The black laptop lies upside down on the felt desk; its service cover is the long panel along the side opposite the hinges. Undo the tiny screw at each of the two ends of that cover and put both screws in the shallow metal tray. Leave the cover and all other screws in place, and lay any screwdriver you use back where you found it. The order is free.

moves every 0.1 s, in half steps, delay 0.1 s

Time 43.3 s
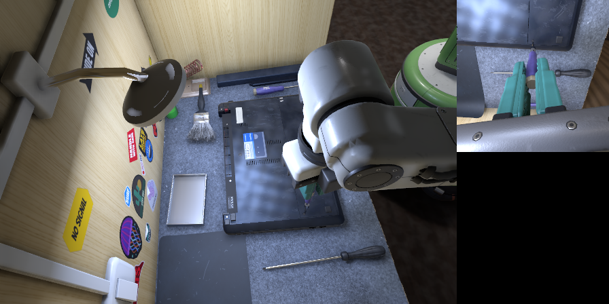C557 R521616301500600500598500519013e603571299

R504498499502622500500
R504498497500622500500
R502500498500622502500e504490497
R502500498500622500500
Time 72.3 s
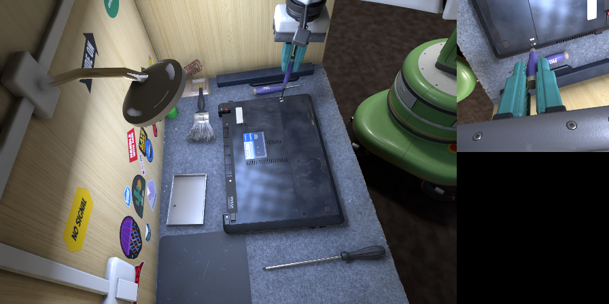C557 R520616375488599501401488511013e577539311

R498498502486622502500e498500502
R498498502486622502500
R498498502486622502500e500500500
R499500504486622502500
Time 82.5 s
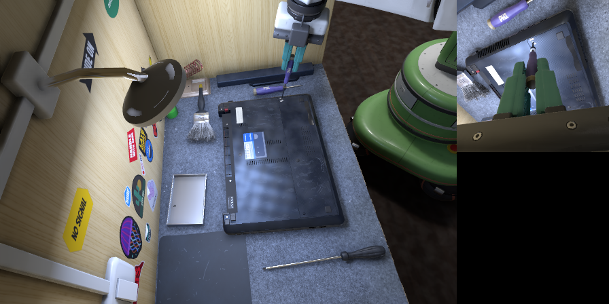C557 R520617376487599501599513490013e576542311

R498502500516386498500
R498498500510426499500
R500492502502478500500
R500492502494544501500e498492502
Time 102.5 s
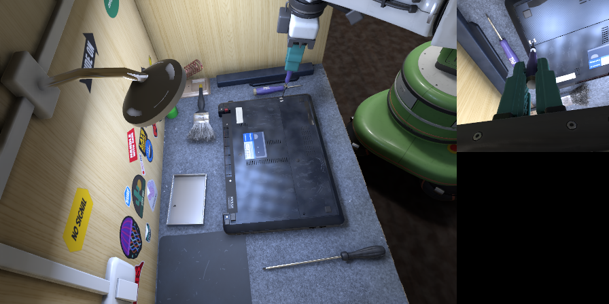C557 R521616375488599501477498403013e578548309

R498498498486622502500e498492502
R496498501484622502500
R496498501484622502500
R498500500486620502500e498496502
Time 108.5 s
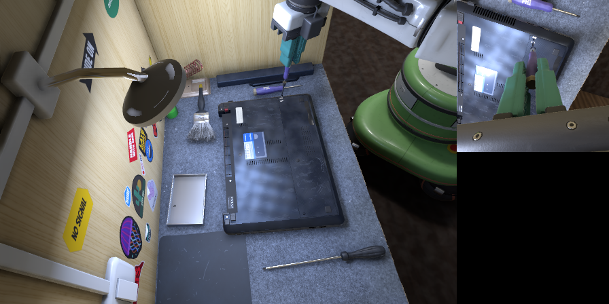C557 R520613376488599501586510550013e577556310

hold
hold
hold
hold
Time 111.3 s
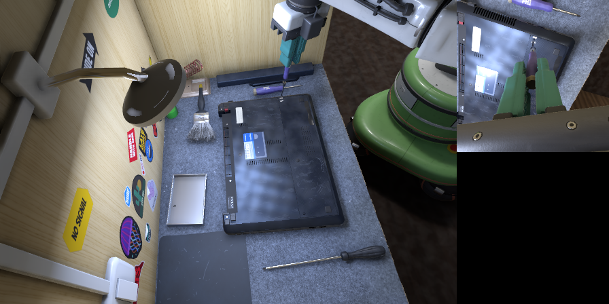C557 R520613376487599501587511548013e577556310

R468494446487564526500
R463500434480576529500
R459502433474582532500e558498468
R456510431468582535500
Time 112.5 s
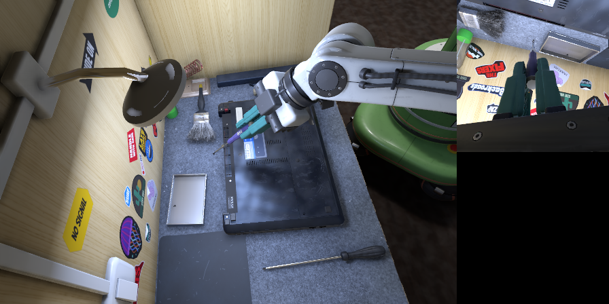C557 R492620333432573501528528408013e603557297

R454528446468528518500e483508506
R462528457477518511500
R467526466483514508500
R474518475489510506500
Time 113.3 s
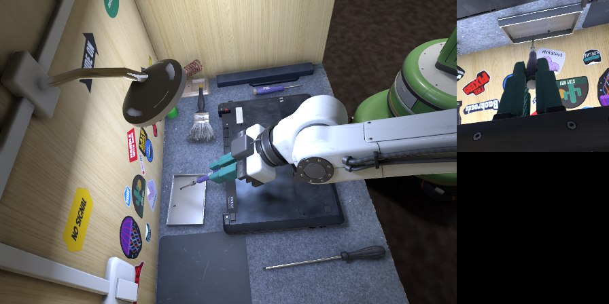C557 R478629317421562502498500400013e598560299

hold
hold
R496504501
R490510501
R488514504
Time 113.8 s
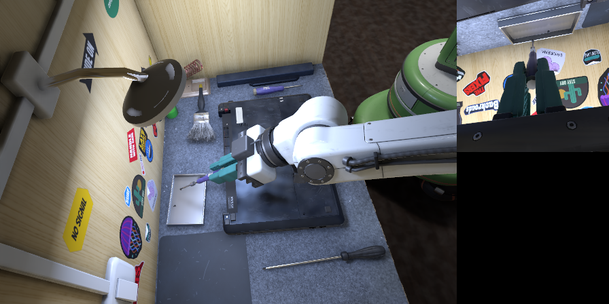C557 R478630317421561501498500400013e597560299

R486512504
R486508502
R486502500
R488498500
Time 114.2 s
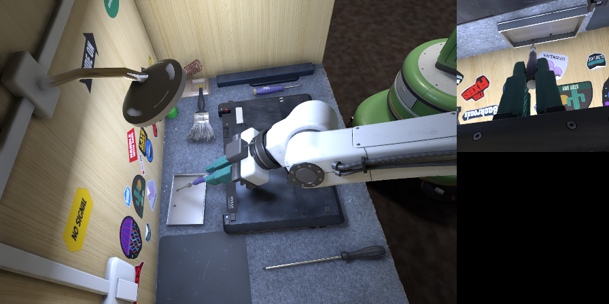C557 R475632317421561501498500400013e595562300

R488496502
R488496500
R488496500e487494506
R488496500
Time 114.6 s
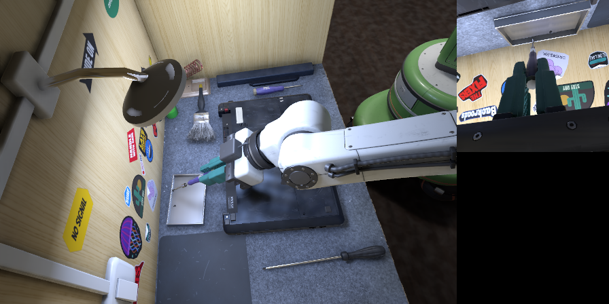C557 R472632318421561502498500400013e592562301

R488494502
R492494501
R498490500
R508488499
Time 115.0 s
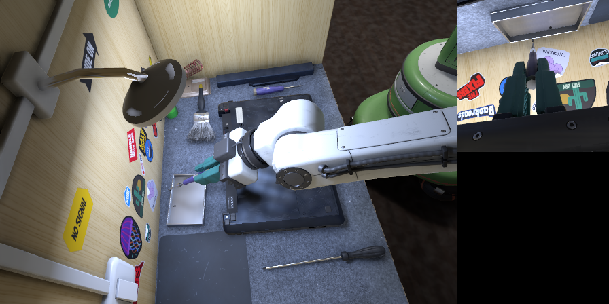C557 R470631318421561502498500400013e590561302

R514490498
R512494500
hold
hold
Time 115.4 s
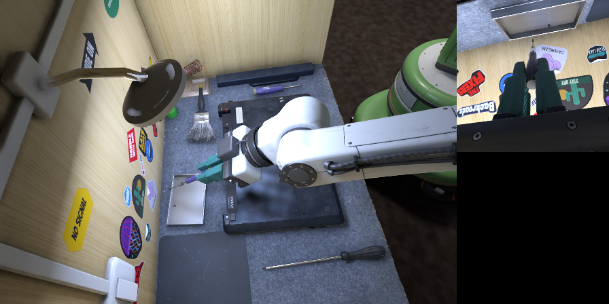C557 R472629317421561501498500400013e592560301

R500498500
hold
hold
hold
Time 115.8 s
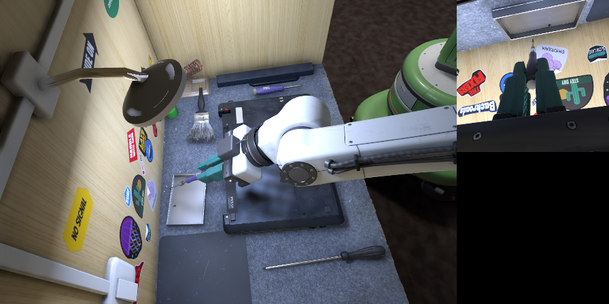C557 R472629318421561501498500400013e592560301

hold
hold
R506500499
R512498500
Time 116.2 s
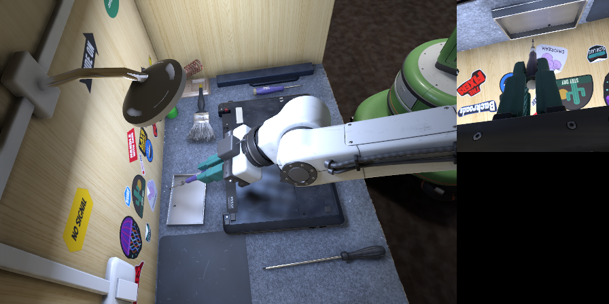C557 R472629317421561501498500400013e592560301

R520498499
R526498498
R524498499e517492492
R516498500
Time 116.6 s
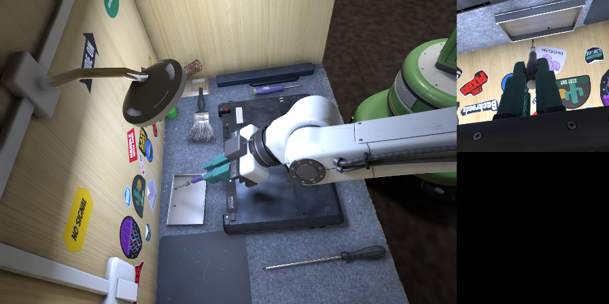C557 R476629317421561501498500400013e596559300

R508500501
hold
hold
hold
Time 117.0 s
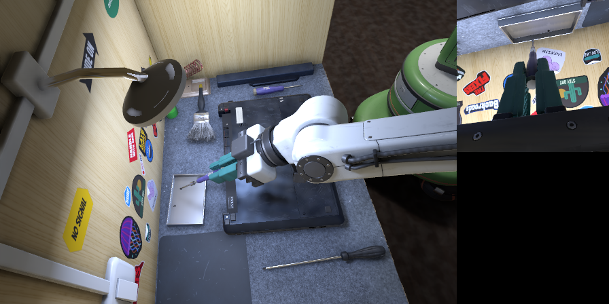C557 R478629317421561501498500400013e597559299

R496504501
R492508501
R490514501
R488514502
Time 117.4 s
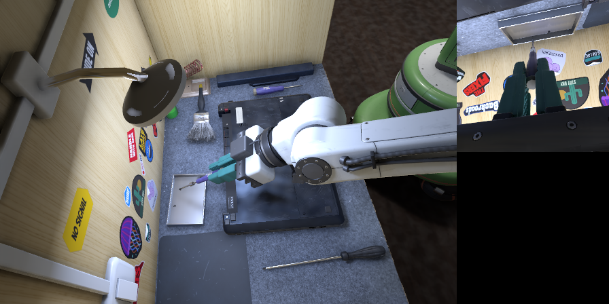C557 R477630317421561502498500400013e596559299

R488510502
R488504500
R490500499
R488498502
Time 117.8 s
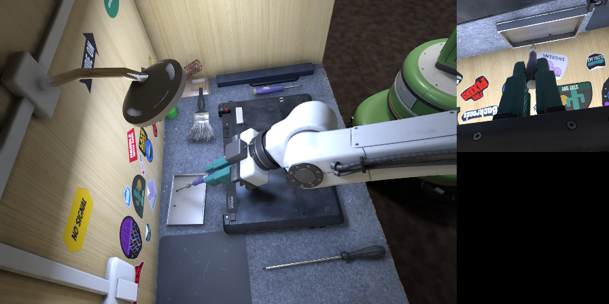C557 R474632317421561501498500400013e594561301

R488498500
R488498502
R490496501
R490496499
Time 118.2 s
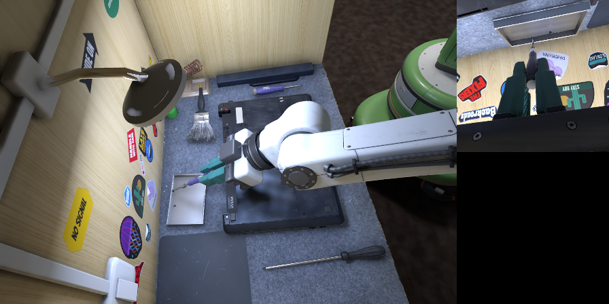C557 R472632318421561502498500400013e592561302

R488496500
R490496501
R496490501
R502488500
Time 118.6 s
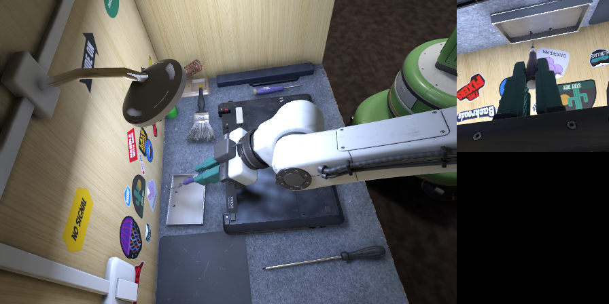C557 R470632318421561502498500400013e590561303

R510488499e507486495
R514492500e507480495
R512494500e509488495
hold
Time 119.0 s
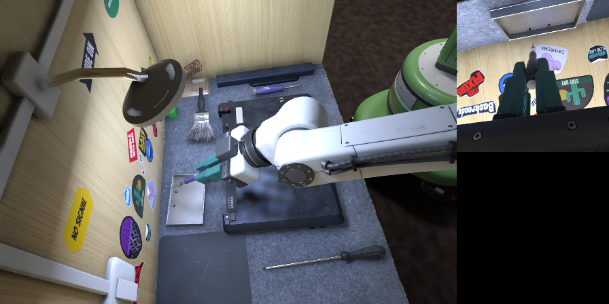C557 R471629317421561501498500400013e591559302

hold
hold
R500500500500500500509
Re508530499
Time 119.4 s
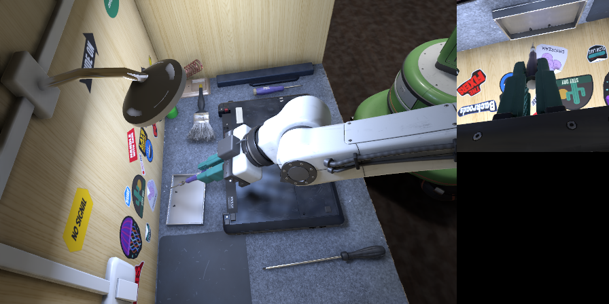C557 R472629318421561501498500400013e592558301

R498500502e522558497
R500500500e526572498
Re525576503
Re521576509
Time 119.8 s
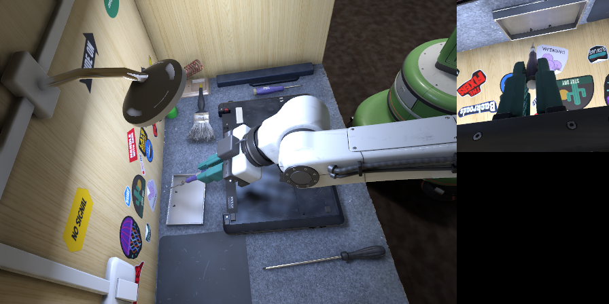C557 R472630318421562502498500400013e595568301

R500498500e518574514
Re515572518
Re511572523
R500498500e508570527
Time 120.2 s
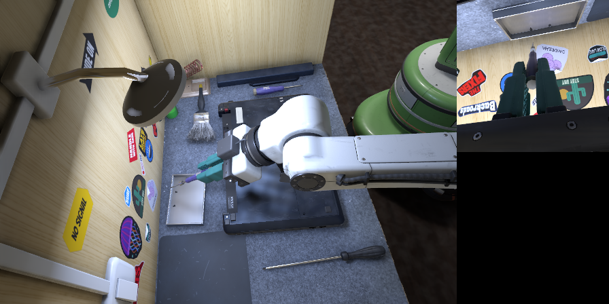C557 R472629318421562502498500400014e599584304

Re504568532
Re501564536
R500498500e499560538
R505494495e503540524
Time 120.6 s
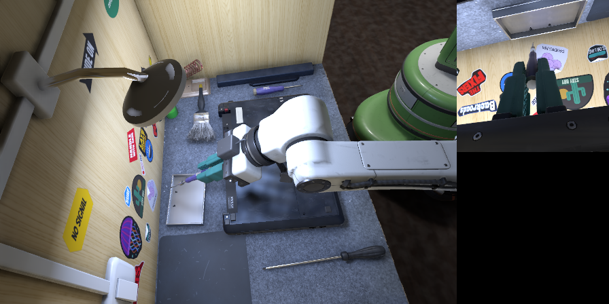C557 R472629318421562502498500400014e600598310

R515486490
R539474475500498498500
R563466459501496494500
R584468446501494490500
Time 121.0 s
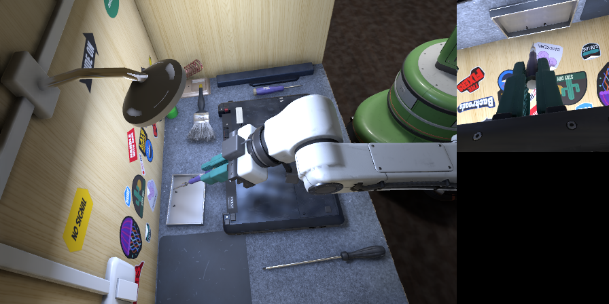C557 R476626315422562501499500400014e604603312

R595474439500494488500e573486472
R602482436502492486500e575484474
R604486433502492484500e576484478
R602490434502490484500e572484482
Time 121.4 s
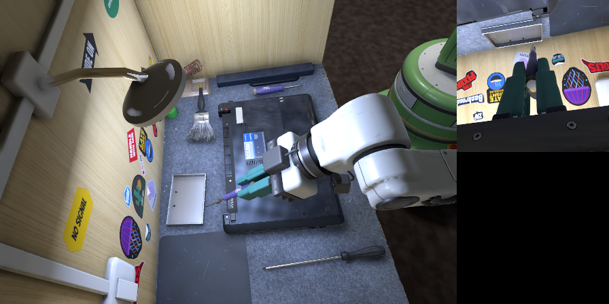C557 R495621302427568497504500400014e618601307

R600492434500490484500e571482486
R582506449500492488500e556492494
R556524466501494492500
R528544484
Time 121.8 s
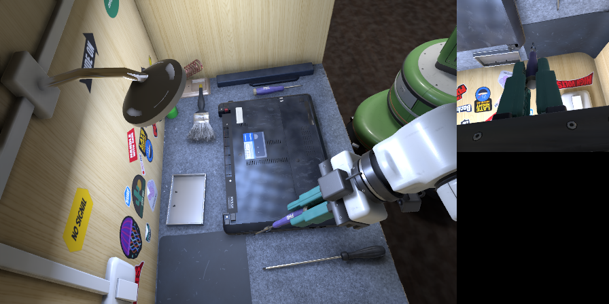C557 R515620290434575493511500401014e633598304

R509552493499500496500
R506552499501500490500
R512544502502500482500
R525542503504500467500
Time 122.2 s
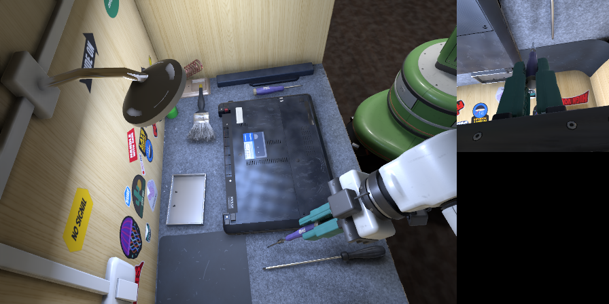C557 R519630287438578493512500401014e635602307

R535546505506500453509
R537552505507500445500e450450474
R535556505507500445500e439452480
R529552504505500449500
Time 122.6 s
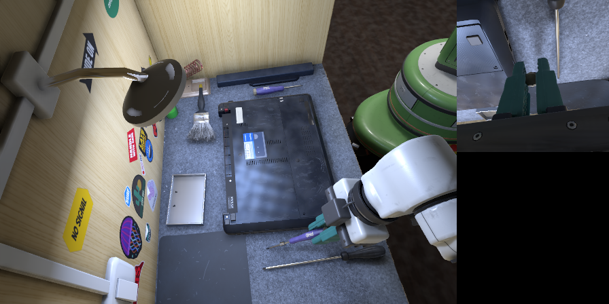C557 R526640288464593496512500401014e628595303

R523546503504500455500
R514534502503500465500
R508522501501500480510
R504508499501500490506
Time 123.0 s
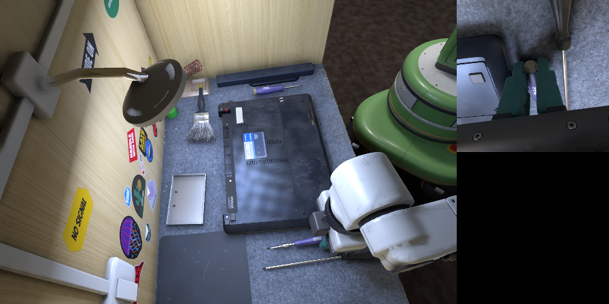C557 R531650289496600500512501401014e615589302

hold
hold
hold
hold
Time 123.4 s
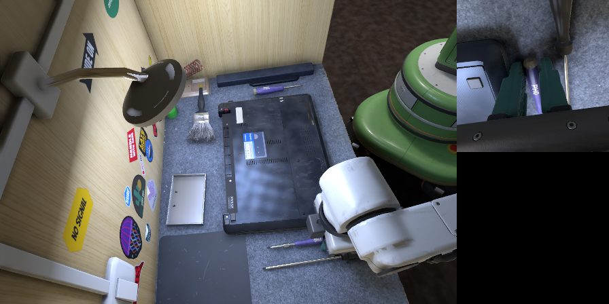C557 R531651289500600500512500401020e613589302

hold
R500490500
R500478500500500500540
R502458500500500500540
R506442501500500500540
R519428504500500500540
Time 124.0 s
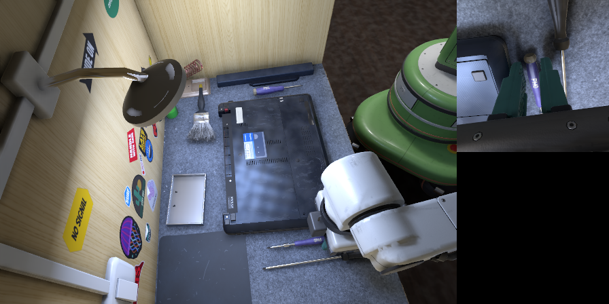C557 R531646289500600500512500401020e613587301

R531420504500500500540e534466481
R543418504500500500540e542464480
R549422505e544470484
R541440505e537476489
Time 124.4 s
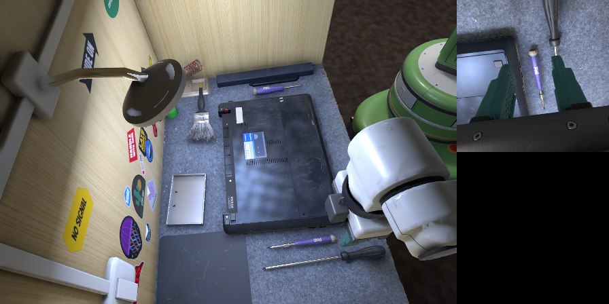C557 R537630289500600500512500401047e619580297

R527462504e525474491
R512482502e511476492
Re504492497
R500498500
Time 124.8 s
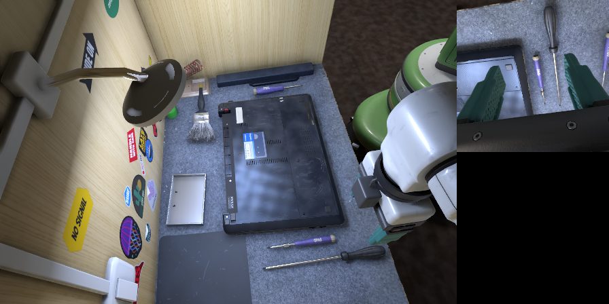C557 R543621290500600500512500401069e625575295

hold
hold
hold
hold
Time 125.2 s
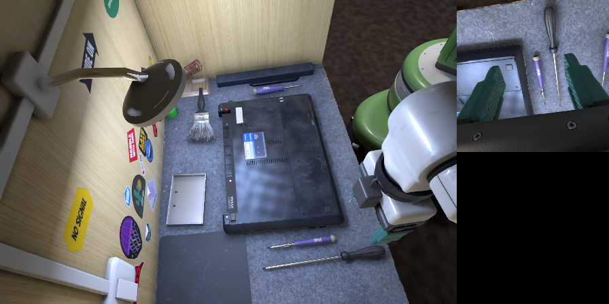C557 R544621290500600500512500401069e625575295

hold
hold
hold
hold
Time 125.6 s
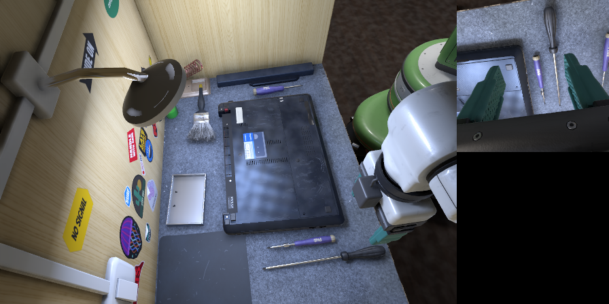C557 R544621290500600500512500401069e625575295

hold
hold
hold
hold
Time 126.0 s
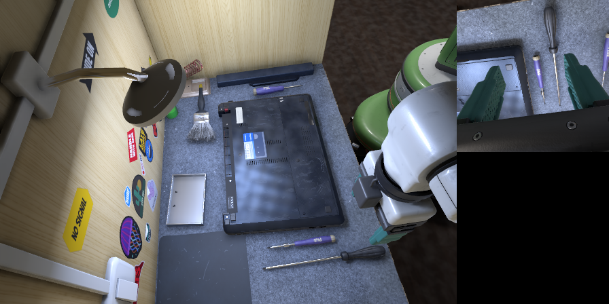C557 R544621290500600500512500401069e625575295

done
